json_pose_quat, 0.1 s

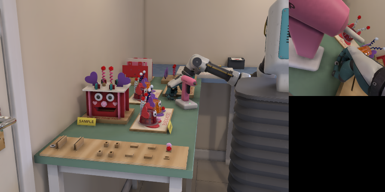R 472 -309 -5, 0 -1 -100, 91 42 0, 5, tips 18 32 106, 18 61 107, 6 43 72, -10 40 64, -21 39 58. Base. Camera 79 1146 434, 35 -90 -27, -93 -36 0
{"arm": {"position": [0.472, -0.309, -0.005], "rotation": [0.002, 0.537, 0.844, -0.002], "gripper": 0.005, "thumb": [0.018, 0.032, 0.106], "index": [0.018, 0.061, 0.107], "middle": [0.006, 0.043, 0.072], "ring": [-0.010, 0.040, 0.064], "little": [-0.021, 0.039, 0.058]}, "base": [0.000, 0.000, 0.000]}

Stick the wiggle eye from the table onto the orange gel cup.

{"arm": {"position": [0.472, -0.309, -0.006], "rotation": [0.002, 0.537, 0.844, -0.003], "gripper": 0.002, "thumb": [0.018, 0.034, 0.105], "index": [0.018, 0.058, 0.106], "middle": [0.006, 0.043, 0.070], "ring": [-0.010, 0.040, 0.061], "little": [-0.021, 0.039, 0.056]}}
